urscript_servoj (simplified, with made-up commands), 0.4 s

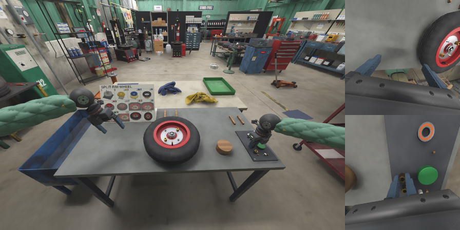R joints 76 85 -97 118 -102 72 -155, 566 -534 809, 0 0 -100, 19 -98 0, 16. L joints 74 72 -76 126 -83 76 48, 603 301 969, 0 -34 -94, -6 -94 34, 110. Torso joints 657. Base. Camera 145 -5 1427, 77 -4 -63, -5 -100 0
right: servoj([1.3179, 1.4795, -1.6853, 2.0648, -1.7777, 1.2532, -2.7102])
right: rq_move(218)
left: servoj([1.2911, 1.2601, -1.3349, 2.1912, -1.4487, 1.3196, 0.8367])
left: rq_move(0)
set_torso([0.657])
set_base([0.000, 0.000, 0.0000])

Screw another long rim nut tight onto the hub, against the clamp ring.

right: servoj([1.3501, 1.4845, -1.6362, 2.1235, -1.7829, 1.3151, -2.6950])
right: rq_move(255)
set_base([0.000, 0.000, 0.0002])
